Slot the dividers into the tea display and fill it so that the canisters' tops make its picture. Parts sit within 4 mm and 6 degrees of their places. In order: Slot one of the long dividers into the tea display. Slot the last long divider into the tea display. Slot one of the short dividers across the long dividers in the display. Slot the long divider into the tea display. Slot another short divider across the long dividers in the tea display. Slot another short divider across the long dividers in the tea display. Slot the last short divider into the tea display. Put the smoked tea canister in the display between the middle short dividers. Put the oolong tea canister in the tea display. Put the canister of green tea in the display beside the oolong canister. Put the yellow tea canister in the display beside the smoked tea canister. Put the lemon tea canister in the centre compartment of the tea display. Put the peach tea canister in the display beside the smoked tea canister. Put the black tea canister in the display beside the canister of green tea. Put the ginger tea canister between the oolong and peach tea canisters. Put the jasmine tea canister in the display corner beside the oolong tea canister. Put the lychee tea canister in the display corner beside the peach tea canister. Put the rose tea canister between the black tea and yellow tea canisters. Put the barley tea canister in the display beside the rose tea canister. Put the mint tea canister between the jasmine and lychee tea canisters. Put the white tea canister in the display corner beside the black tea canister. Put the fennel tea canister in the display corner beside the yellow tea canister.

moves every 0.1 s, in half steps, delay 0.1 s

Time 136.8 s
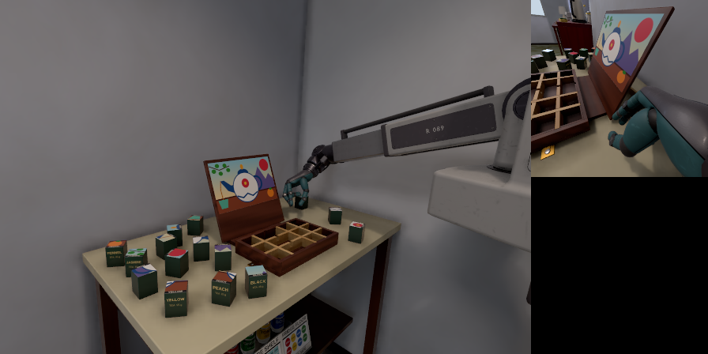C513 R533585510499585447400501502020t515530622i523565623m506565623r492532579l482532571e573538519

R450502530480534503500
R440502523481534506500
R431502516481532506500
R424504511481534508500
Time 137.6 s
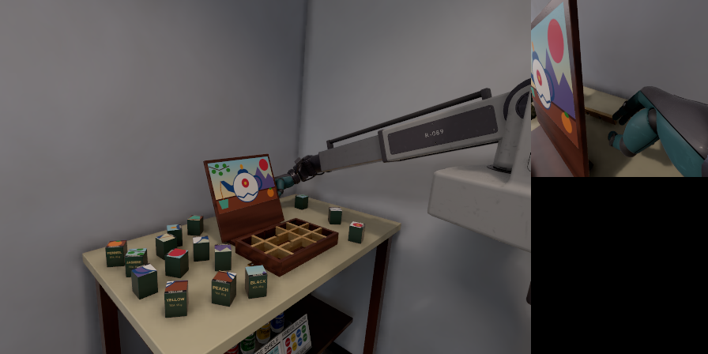C513 R506586519465566433412501547020t515530622i523565623m506565623r492532579l482532571e561548521

R459512502492518507500
R474514501494512505500
R489512502498506503500
R497506500
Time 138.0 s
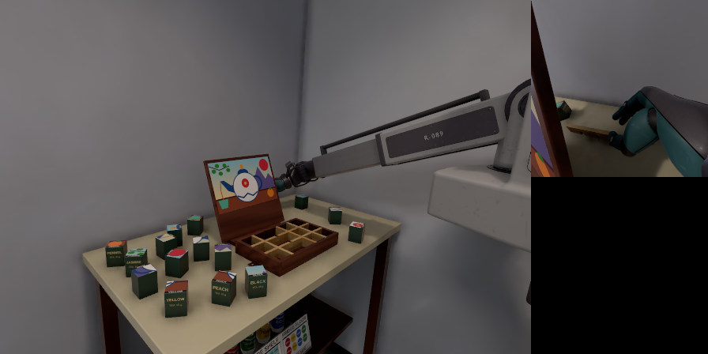C513 R496588519453559434419500558020t515530622i523565623m506565623r492532579l482532571e556553518

hold
R502500501
hold
R502500501
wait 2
R496508495
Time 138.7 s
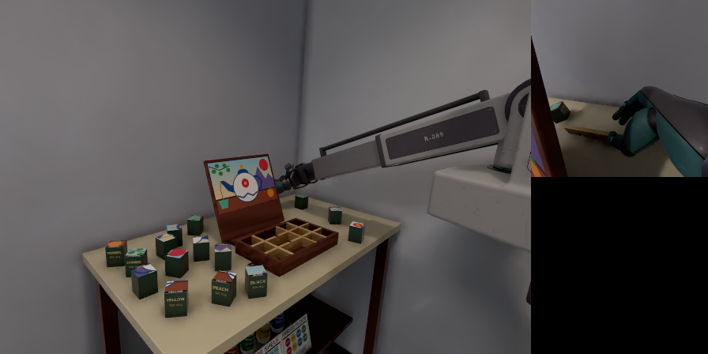C513 R495589519452559435419500559020t515530622i523565623m506565623r492532579l482532571e556554518

R492518487
R489526482
R489528482
R489524484
